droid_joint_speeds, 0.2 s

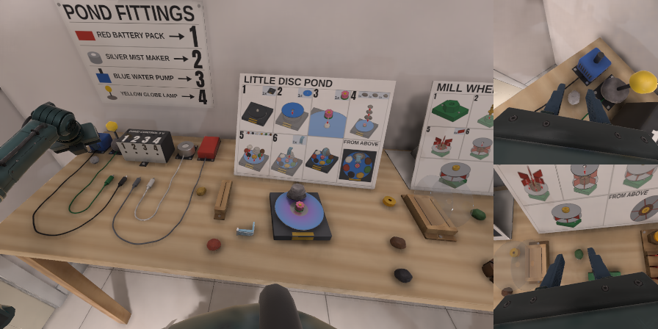R joints 49 82 -45 83 -90 65 -11, 501 -549 120, 49 7 -87, 15 -99 1, 45. L joints 46 54 -31 67 35 -68 -140, 595 588 58, 48 40 -78, 64 -77 -1, 40. Torso joints 332. Base. Camera 113 10 467, 75 9 -66, 12 -99 0

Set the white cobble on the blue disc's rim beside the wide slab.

[0.00, 0.00, 0.00, 0.00, 0.00, 0.00, 0.00, 0.59, 0.00, 0.00, 0.00, -0.01, 0.00, 0.02, 0.00, 0.63, 0.000, 0.000, 0.000, 0.00]
